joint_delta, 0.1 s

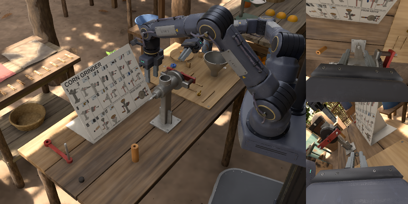R joints 68 84 81 90 139 -55 -43, 532 -188 978, 24 88 -41, 78 -43 -46, 14. L joints -18 47 -6 72 -16 67 7, 567 106 1045, 0 0 -100, -25 -97 0, 43. Torso joints 597. Base. Camera 94 1148 1856, 32 -70 -64, -91 -41 -1

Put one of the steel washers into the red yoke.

R522609530550533542453486 B500500500
